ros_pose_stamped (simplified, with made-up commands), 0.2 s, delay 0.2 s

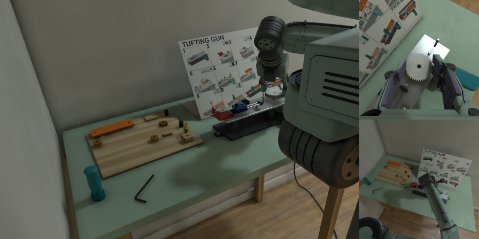R 573 -342 114, 25 -51 -82, -90 -43 0, 56. Base. Camera 58 382 457, 75 -48 -46, -58 -81 -9
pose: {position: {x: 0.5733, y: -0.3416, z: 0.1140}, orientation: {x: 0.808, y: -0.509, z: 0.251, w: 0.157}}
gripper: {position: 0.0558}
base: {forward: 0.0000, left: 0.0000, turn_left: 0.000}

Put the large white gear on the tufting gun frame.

pose: {position: {x: 0.5733, y: -0.3417, z: 0.1040}, orientation: {x: 0.808, y: -0.509, z: 0.251, w: 0.157}}
gripper: {position: 0.0470}
